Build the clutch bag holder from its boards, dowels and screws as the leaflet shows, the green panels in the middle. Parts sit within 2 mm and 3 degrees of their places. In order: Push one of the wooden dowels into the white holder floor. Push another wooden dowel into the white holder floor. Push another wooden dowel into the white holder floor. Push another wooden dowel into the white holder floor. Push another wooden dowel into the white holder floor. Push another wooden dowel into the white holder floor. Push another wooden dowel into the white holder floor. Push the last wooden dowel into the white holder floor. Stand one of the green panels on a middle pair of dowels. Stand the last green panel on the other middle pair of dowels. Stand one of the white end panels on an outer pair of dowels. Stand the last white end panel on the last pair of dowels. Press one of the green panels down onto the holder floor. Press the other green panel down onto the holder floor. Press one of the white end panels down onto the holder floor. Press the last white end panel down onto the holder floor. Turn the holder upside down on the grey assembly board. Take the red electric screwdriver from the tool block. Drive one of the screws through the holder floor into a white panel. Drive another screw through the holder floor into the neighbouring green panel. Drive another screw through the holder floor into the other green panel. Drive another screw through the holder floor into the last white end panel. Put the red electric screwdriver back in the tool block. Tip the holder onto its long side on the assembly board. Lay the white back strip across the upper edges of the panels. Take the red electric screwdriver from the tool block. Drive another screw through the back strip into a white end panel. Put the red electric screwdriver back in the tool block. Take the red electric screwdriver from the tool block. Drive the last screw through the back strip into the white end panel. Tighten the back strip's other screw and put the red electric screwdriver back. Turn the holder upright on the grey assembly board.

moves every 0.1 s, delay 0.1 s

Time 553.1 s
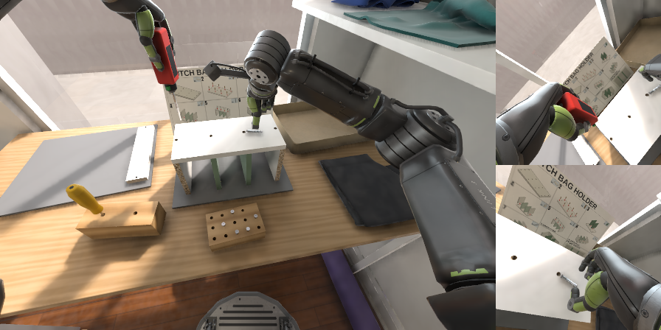C548 R508577364500600500501500600018t516522607i517566608m506543574r490540566l479539560e576553311 L454538367504600498484499401035t519478624i521427626m505428625r487434621l473432609e403523292 E500547

Rt501505500i500499500
Rt500499498i501493497m500500499r500500499l500500499
Rt500497500i500499500m500501500r500500499l500499500
Rt500502500m500500501r500499500
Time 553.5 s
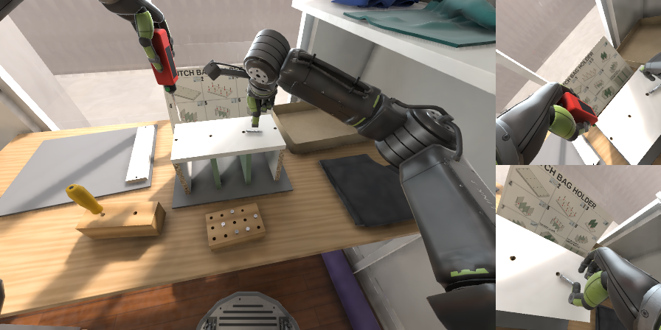C548 R508577364500600500501500600012t517526606i518562606m506544574r490540566l478539559e576553311 L454538367504600498484499401035t519478624i521427626m505428625r487434621l473432609e403523292 E500547

R501499499m500500501r500500501 L501497498
Rt500503499i500497499r500501500l500501500 L502497498
Rt501511496i502488495m500500497r500501498l501501498 L502497498
Rt500501500i500501500m500500499r499500500l501500500
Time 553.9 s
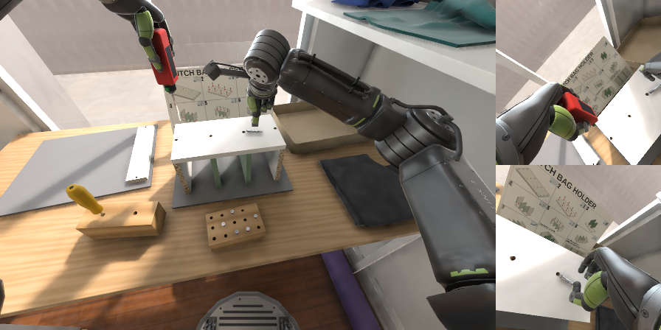C548 R508577364500600500501500600005t517532605i518560606m506543574r490541565l479539559e576553311 L454538367504600498484499401035t519478624i521427626m505428625r487434621l473432609e403523292 E500547

Rm500500501r500499501
Rl500500501
R500502499t500497501
R498508500
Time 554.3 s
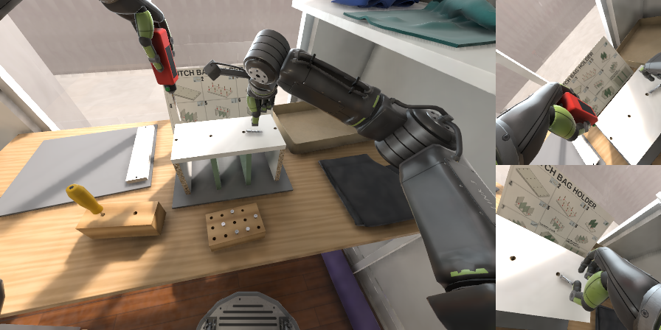C548 R508578364500600500501500600009t517530606i518564607m506543574r490540566l479539560e576553311 L454538367504600498484499401035t519478624i521427626m505428625r487434621l473432609e403523292 E500547

R496513501
R496515501
R497515500
R499513499
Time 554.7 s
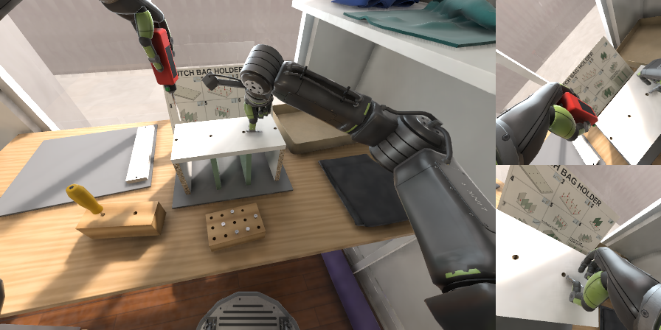C548 R506583365500600500501500600010t517529606i518564607m506543575r490540566l479539560e575556312 L454538367504600498484499401035t519478624i521427626m505428625r487434621l473432609e403523292 E500547

R501508499
R502503499
hold
hold
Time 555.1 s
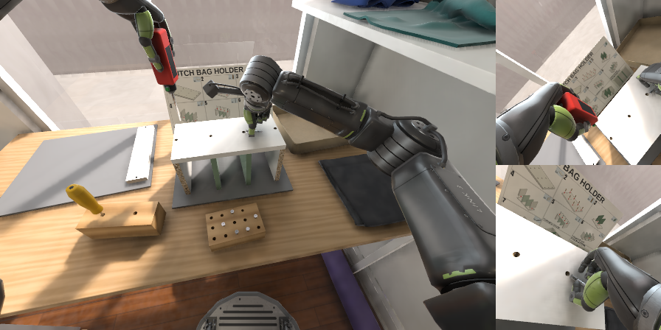C548 R506587365500600500501500600010t517529606i518564607m506543575r490540566l479539560e575558312 L454538367504600498484499401035t519478624i521427626m505428625r487434621l473432609e403523292 E500547

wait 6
R502500499
R502502499
R501503498 Lm499511497r502503500
R501502498e500500500
R501502499e501497500
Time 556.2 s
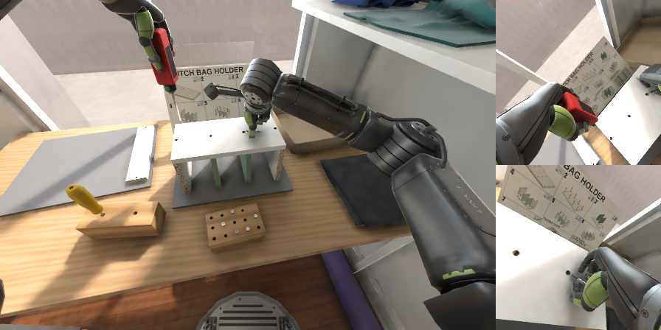C548 R506588365500600500501500600010t517529606i518564607m506543575r490540566l479539560e576559311 L454538367504600498484499401035t519478624i521427626m503428625r488434622l473432609e403523292 E500547

R501502499
R501502499 Lr500502499
hold
R501500499
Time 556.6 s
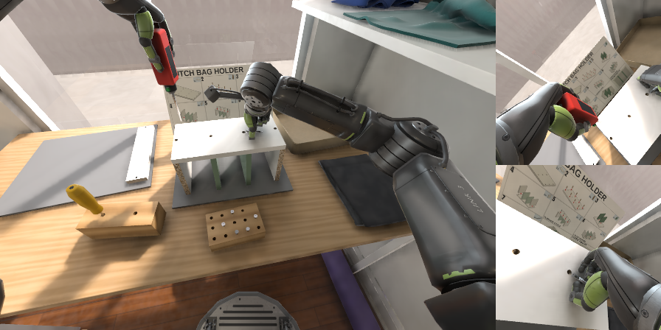C548 R506589365500600500501500600010t517529606i518564607m506543575r490540566l479539560e576559311 L454538367504600498484499401035t519478624i521427626m503428625r488434622l473432609e403523292 E500547

Lr501503499
Ri499501501
hold
Rt500505500i500496501
hold
Ri500495500
Rt500502500i500495500
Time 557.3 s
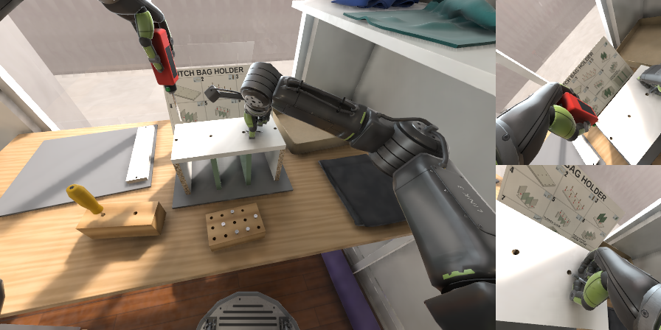C548 R506589365500600500501500600004t517533606i518561608m506543575r490540566l479539560e576559311 L454538367504600498484499401035t519478624i521427626m503428625r488434622l473432609e403523292 E500547

hold
Rt500497500i500496500
Ri500496501
Ri500496501
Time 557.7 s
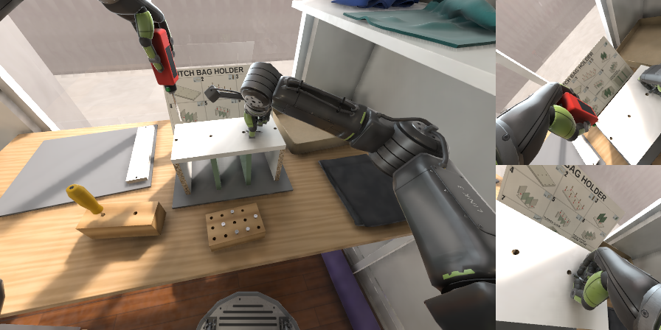C548 R506589365500600500501500600001t517534606i519557607m506543575r490540566l479539560e576559311 L454538367504600498484499401035t519478624i521427626m503428625r488434622l473432609e403523292 E500547

Ri500496500
Rt500502499i500499499m500500499
Rt501505498i501498498m500500497r500500498l500500498
Rm500500497r500500497l501500497
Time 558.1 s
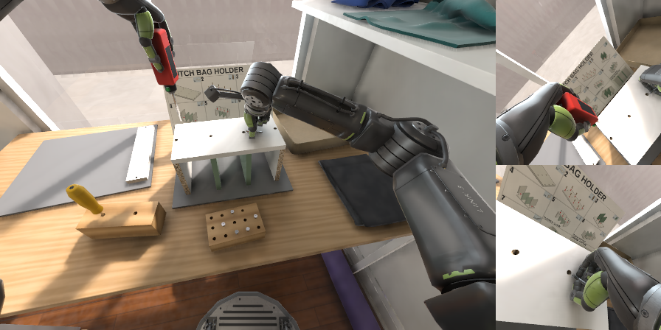C548 R506589365500600500501500600001t517532606i519553607m506543574r490540566l479539560e576559311 L454538367504600498484499401035t519478624i521427626m503428625r488434622l473432609e403523292 E500547

Ri500498499m500500497r500500497
Rt500502500i500497500m500500497r500500497l501500497
Rt500502500m500500497r500500497
Rm500500497r500500497l500500498
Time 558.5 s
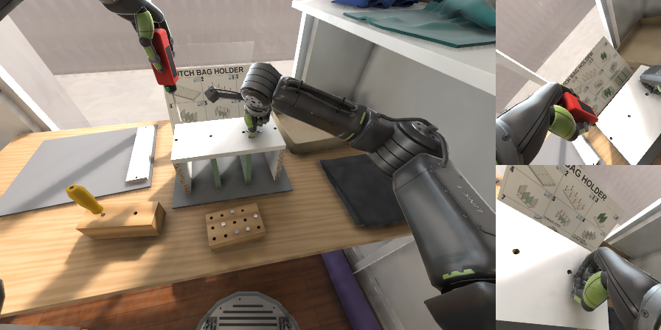C548 R506589365500600500501500600000t518535605i519552607m507544570r490540562l479539556e576559311 L454538367504600498484499401035t519478624i521427626m503428625r488434622l473432609e403523292 E500547

Rt500503499i501496498m500500497r500500497l500501498
Rm500500497r500501498
hold
Rm500501498r499501499l500501499
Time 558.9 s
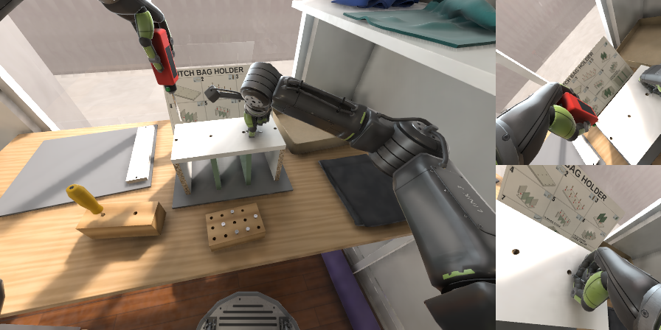C548 R506589365500600500501500600000t518535606i520552607m507544565r490540559l479540553e576559311 L454538367504600498484499401035t519478624i521427626m503428625r488434622l473432609e403523292 E500547

hold
hold
R501497499t500505499i500495498r500501499l500500499
R500494498m500500499l500501499
R500491499t501505498r500501498l500501499
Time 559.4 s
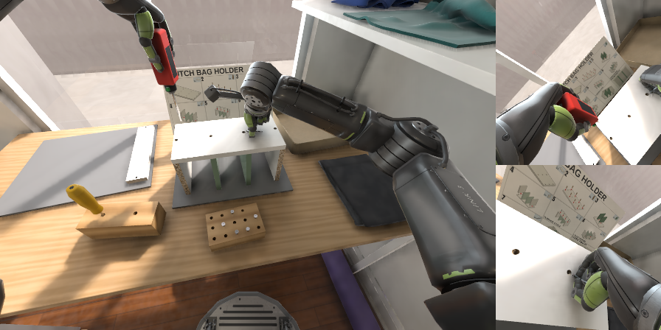C548 R506589365500600500501500600000t517536606i519552608m507545564r490541558l478541552e576558311 L454538367504600498484499401035t519478624i521427626m503428625r488434622l473432609e403523292 E500547

R501490499t501505498i502494496r500501498
R502489499
R501489499
R501488499
